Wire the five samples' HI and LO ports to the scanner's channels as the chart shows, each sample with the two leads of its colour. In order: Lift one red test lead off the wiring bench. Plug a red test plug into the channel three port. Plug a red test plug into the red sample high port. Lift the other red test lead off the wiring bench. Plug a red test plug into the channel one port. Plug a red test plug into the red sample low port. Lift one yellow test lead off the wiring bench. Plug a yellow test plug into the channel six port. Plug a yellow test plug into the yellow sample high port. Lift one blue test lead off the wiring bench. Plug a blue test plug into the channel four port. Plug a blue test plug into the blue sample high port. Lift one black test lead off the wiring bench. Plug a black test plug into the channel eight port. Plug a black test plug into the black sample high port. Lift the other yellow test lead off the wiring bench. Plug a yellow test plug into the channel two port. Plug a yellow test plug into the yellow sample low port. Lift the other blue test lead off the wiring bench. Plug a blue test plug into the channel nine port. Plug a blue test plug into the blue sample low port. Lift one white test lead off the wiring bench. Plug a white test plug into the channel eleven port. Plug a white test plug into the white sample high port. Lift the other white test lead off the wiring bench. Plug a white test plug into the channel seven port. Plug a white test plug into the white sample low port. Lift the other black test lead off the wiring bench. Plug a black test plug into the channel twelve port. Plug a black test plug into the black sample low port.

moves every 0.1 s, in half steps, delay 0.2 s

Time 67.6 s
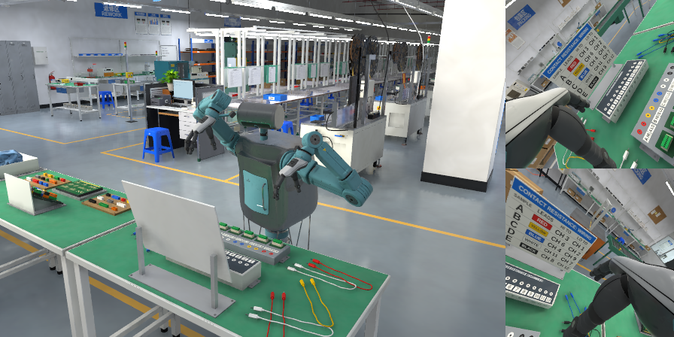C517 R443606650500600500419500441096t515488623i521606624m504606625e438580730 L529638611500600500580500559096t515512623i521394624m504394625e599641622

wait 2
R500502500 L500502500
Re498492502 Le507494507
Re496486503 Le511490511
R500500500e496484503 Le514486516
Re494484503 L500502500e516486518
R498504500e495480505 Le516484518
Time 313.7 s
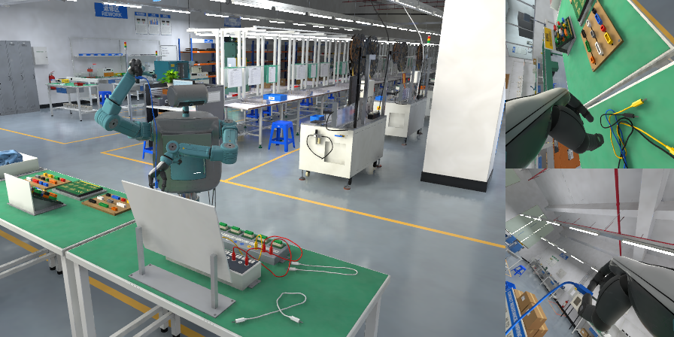C517 R370537689515557419511418444001t518535606i519555608m507545562e319589734 L379673718517583447598481502016t515475624i515432625m506457574e465634748

R500578500e468552496 L500460470494470513500e495458495
R500586500e464556498 L501466474494470513500e494468497
R500588500e466560500 L502472480492470513500e492482499
R500580500e476554501 L501482488493472511500
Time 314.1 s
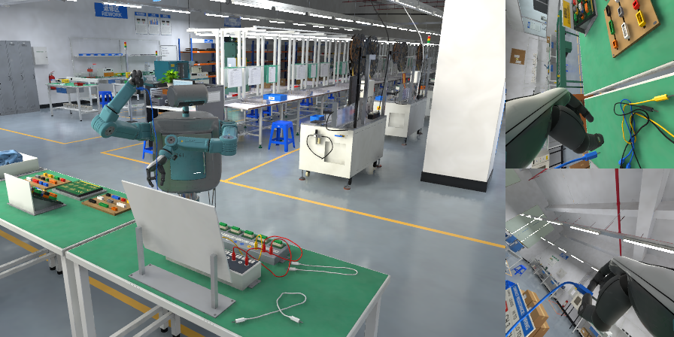C517 R370551689515557419511418444001t518535606i519555608m507545562e315597733 L379663712521582447597491524016t515475624i515432625m506457574e464624746

R500562498e479540504 L499490494495478509500
R500538500 L498494498497486506500
R500518500502500500500
hold
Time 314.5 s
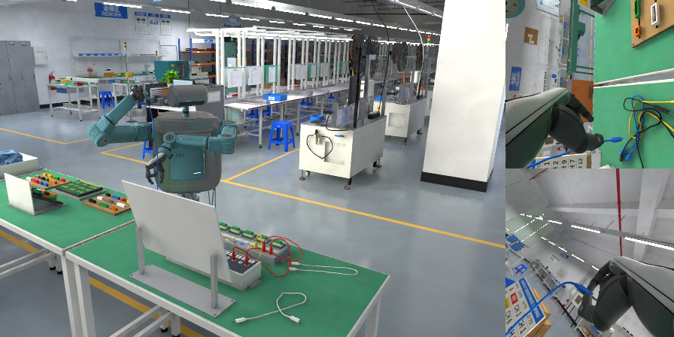C517 R370566689515557419511418444001t518535606i519555608m507545562e309608733 L380660709524582448591499542016t515475624i515432625m506457574e463622746

R502500500
hold
hold
hold
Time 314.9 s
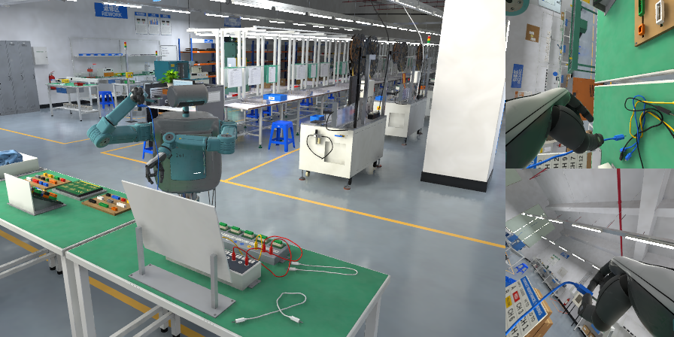C517 R370567689515557420511418443001t518535606i519555608m507545562e308610733 L380660709525582448590500543016t515475624i515432625m506457574e462622746

hold
hold
hold
hold
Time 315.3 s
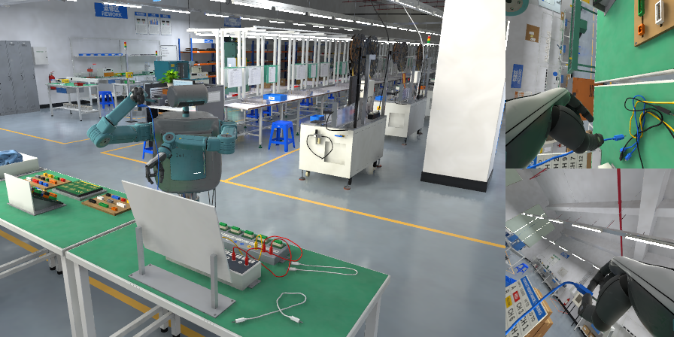C517 R370567689515558420511418443001t518535606i519555608m507545562e308609733 L380660709525582448590500543016t515475624i515432625m506457574e462622746

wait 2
L500518486500492500500
L499538474498482500500
L496554463498474500500
L497558459498472502500
L497562455498470502500
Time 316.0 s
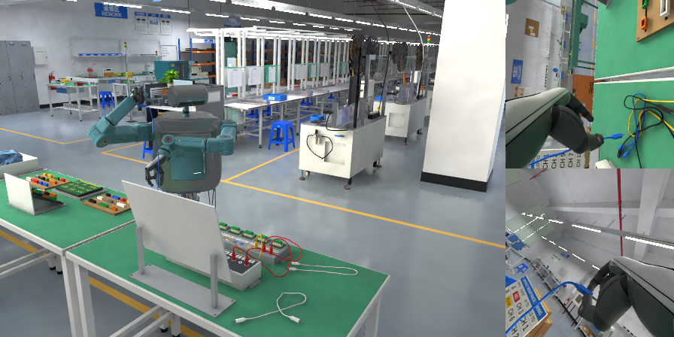C517 R370567689515558420511418443001t518535606i519555608m507545562e308609733 L380664707528582450587500549016t515475624i515432625m506457574e460624746

L500562454498470502500
L508558455498476502500e470542512
L519552456498484500500e488542513
L524540465
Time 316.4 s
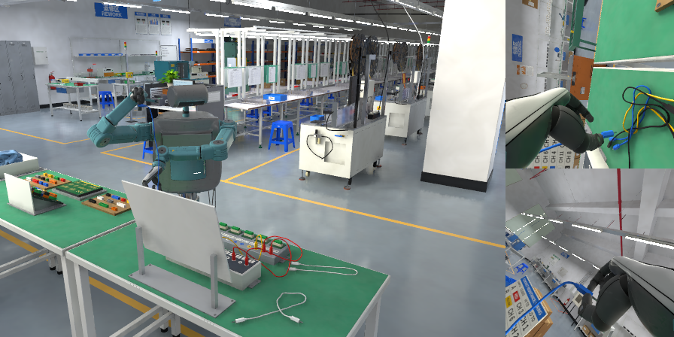C517 R370567689515558420511418443001t518535606i519555608m507545562e308609733 L380675699537582455577501564016t515475624i515432625m506457574e451631748

L523528475
L514514486
hold
hold
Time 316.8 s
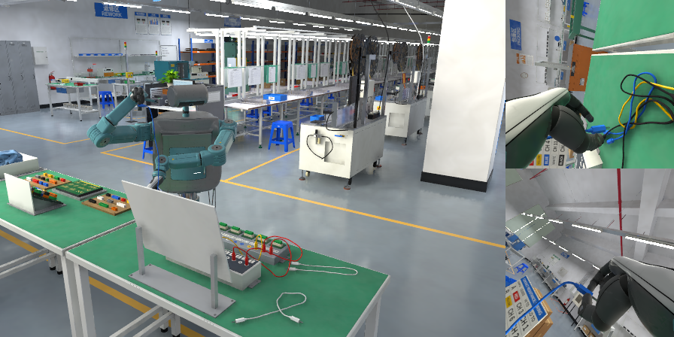C517 R370567689515558420511418443001t518535606i519555608m507545562e308609733 L384685690541581459570501571016t515475624i515432625m506457574e451638750

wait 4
L500498502500498500500t500497500i500501500
L500498502498496500500t500495500i500503500
hold
Lt500496500i500504500
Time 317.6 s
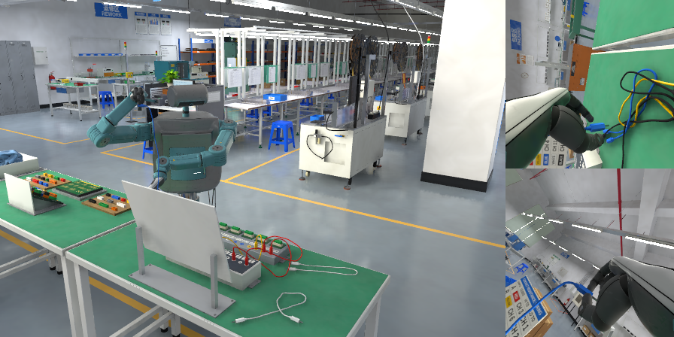C517 R370567689515558420511418443001t518535606i519555608m507545562e308609733 L385686690541581459570501572015t515474624i515432625m506457574e451638750

Lt500496500i500504500
hold
Lt500496500i500504500
Lt500496500i501504500
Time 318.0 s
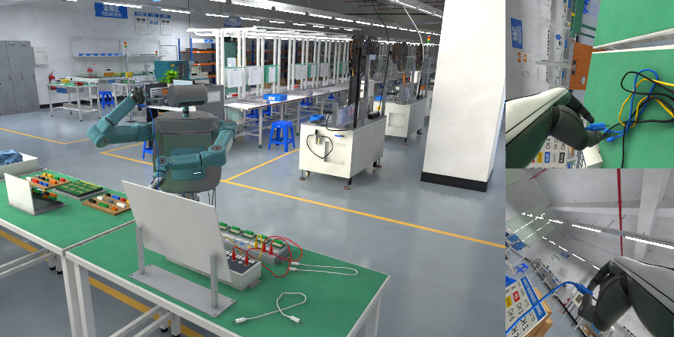C517 R370567689515558420511418443001t518535606i519555608m507545562e308609733 L385685690542581458569502573009t515469624i515435625m506457574e451638750

Lt500496500i501504500
Lt500496500i501504500
Lt500497499i500503499
Lt501487495i502513495m500500498
